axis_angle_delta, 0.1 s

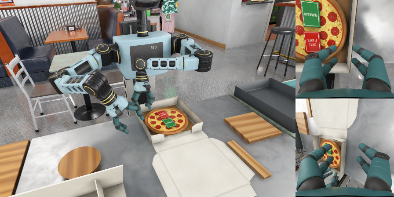R 504 -207 153, 9 52 -85, 7 -85 -52, 65, tips 18 -40 131, 19 41 132, -19 39 131, -19 -39 131. L 305 -101 91, 24 -9 -97, 6 -99 11, 36, tips 19 26 131, 19 -26 131, -19 -26 131, -19 26 131. Base. Camera 1126 -334 622, -83 26 -50, 33 94 -5

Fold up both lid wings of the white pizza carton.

right position: 5.1 1.8 -3.1; rotation: 0.78 -0.63 0.00 4.3; gripper: 6.3; thumb: 0.0 0.1 0.0; index: 0.0 -0.1 0.0; middle: 0.0 0.0 0.0; ring: 0.0 0.0 0.0
left position: 1.4 -2.5 -0.3; rotation: -0.16 -0.78 -0.61 6.6; gripper: 2.6; thumb: 0.0 -0.6 -0.2; index: 0.0 0.8 -0.2; middle: 0.0 0.8 -0.2; ring: 0.0 -0.8 -0.2
base: 0.0 0.0 0.0
